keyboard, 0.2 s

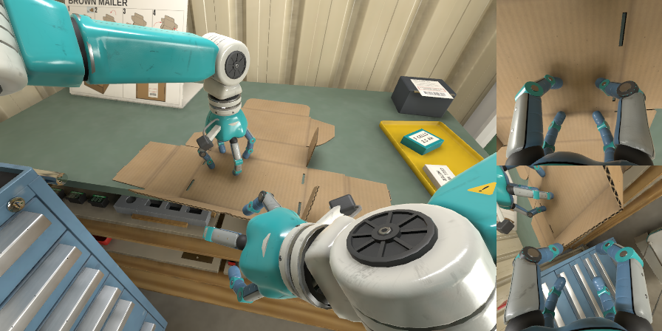R -8 280 159, -45 71 54, -22 49 -84, 66, tips 0 -40 123, 40 0 123, 0 40 123, -40 0 123. L -44 335 390, -1 100 1, -91 0 -42, 67, tips 0 39 123, 40 0 123, 0 -40 123, -40 0 123. Base. Head 9 42. Camera 351, 0 67 74, 100 0 0

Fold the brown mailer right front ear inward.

R> d4 f1 w13 L> middle 0 1 0
